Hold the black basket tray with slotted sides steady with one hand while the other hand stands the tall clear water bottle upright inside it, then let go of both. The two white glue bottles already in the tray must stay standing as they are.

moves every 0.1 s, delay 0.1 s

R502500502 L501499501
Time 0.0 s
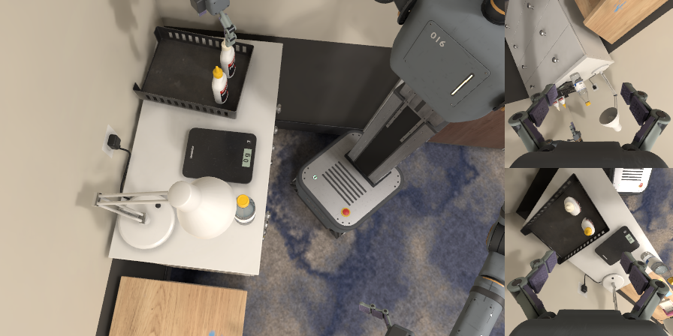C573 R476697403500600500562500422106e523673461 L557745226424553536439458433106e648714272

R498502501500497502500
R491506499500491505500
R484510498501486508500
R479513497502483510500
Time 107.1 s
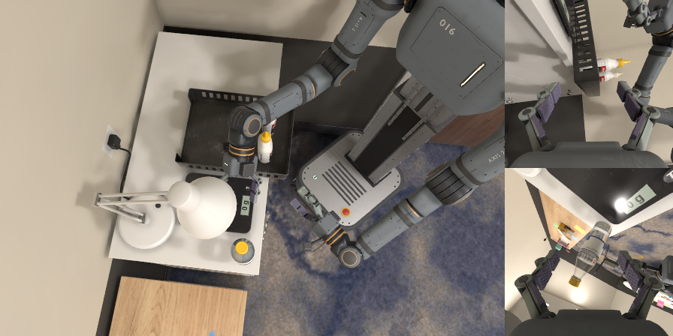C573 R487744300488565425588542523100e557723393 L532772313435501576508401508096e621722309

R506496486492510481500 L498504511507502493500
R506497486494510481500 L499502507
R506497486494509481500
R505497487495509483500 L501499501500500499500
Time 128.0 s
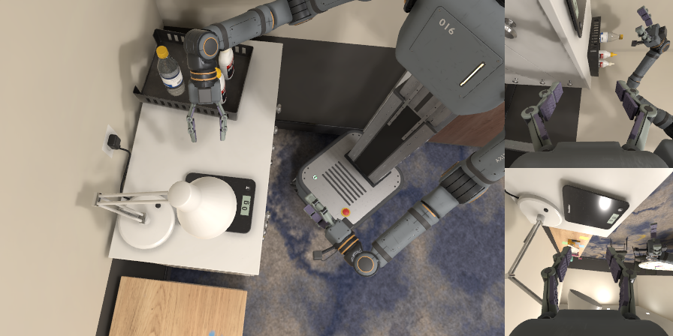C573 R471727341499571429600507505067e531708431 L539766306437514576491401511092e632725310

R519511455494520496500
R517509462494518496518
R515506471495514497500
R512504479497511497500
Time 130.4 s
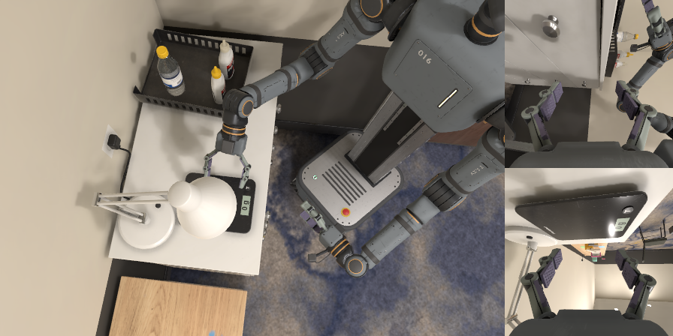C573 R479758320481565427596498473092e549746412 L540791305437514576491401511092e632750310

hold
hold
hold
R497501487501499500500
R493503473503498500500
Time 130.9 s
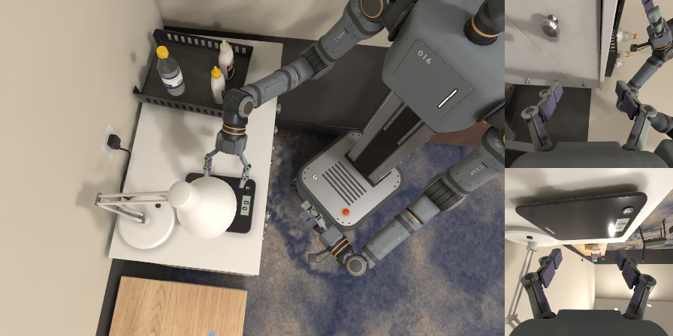C573 R479758321481565427596498473092e548747412 L540791306437514576491401511092e632750310

R489504459505497500500
R488505452506496500500
R488505448507495499500
R489506449507494499500
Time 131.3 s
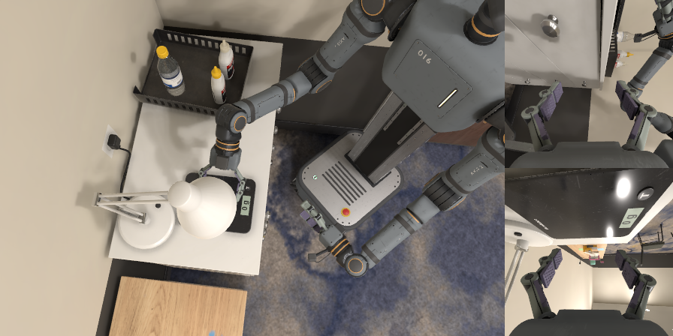C573 R475760308484569429597499477092e546744397 L540791306437514576491401511092e632750310

R489507451508494499500
R490509454508494500500
R491512459508494500500
R493517465506496500500
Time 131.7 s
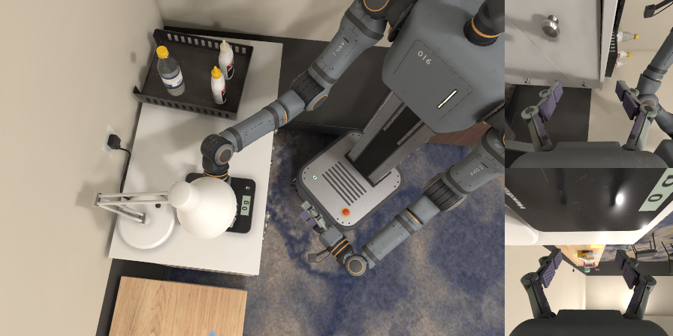C573 R470763290490575435599499484092e539732378 L540791306437514576491401511092e633750311

R495522475
R497526485501499501500
R500525494500500501500 L501499501
R501520499
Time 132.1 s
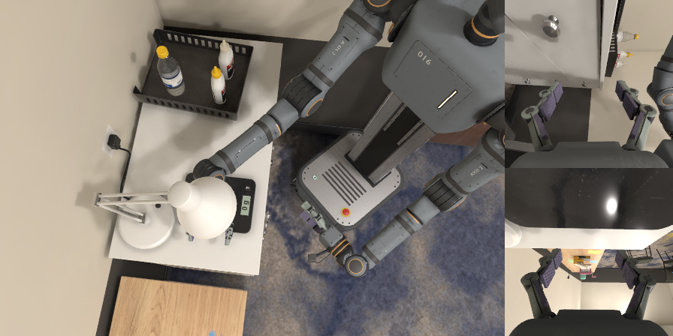C573 R468771279493579439599500489092e533720369 L540791305437514576491401511092e633750311

R501514501
R501509502
R501505505
R502502510
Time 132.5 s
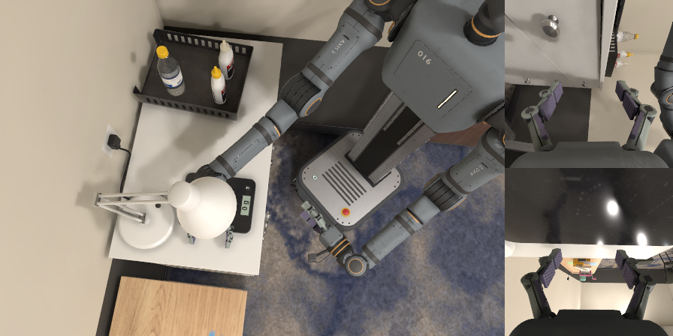C573 R468777278493579439599500489092e532717367 L540791306437514576491401511092e633750310

R503499516
R504499521
R504499526
R503499529
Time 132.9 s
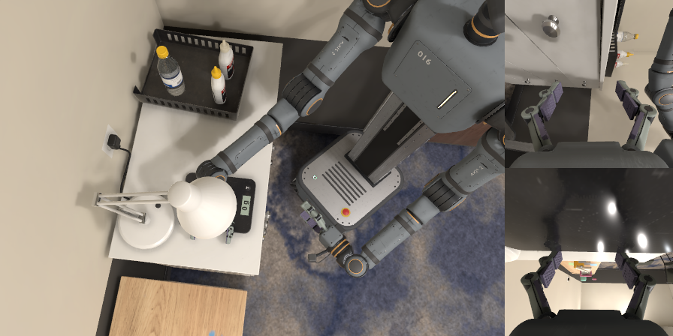C573 R468778283493579439599500488092e534724371 L540791305437514576491401511092e633750310

R503500532
R503500532
R503501533
R503501533 L501499501
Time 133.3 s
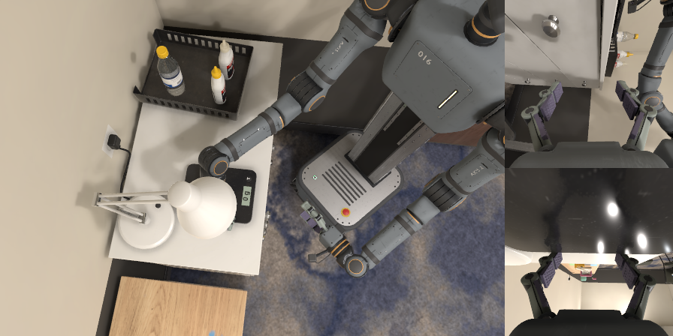C573 R469777293492578438599500488092e538732379 L540791305437514576491401511092e632750310

R502501533
R502501532
R501501531
R501501530
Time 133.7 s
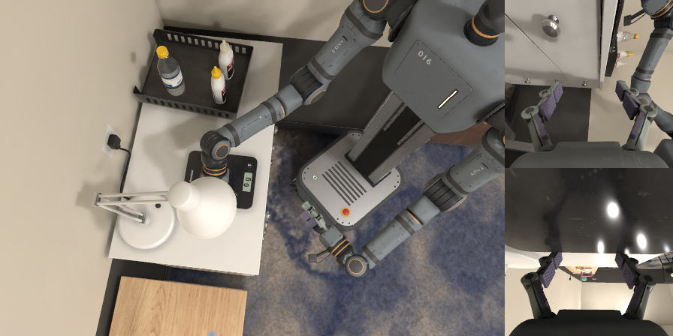C573 R470777304492578438599500488092e540738388 L540791305437514576492401511092e633750310

R500501527
R500501525
R500501522
R500501520
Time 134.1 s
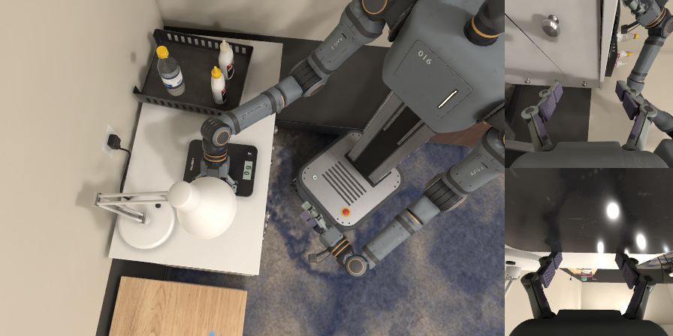C573 R470777313492578438599500488092e540741395 L540791305437514576491401511092e633750310

R500501516
R500501514
R500501512
R500501510
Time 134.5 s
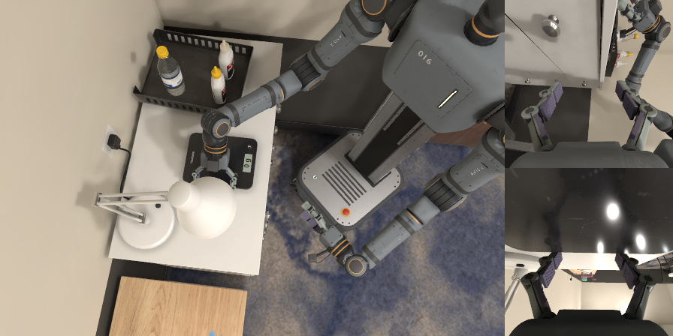C573 R470777318492578438599500488092e540742400 L540791305437514576491401511092e633750310

R500501507
hold
hold
R500502503
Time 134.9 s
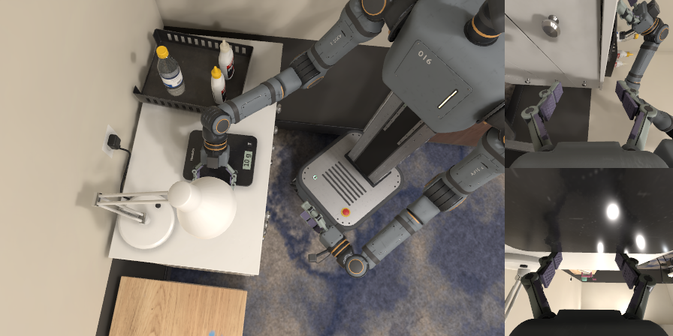C573 R470777320492578438599500488092e540742402 L540791305437514576491401511092e633750310

hold
R500500502
R500489498
R502475494
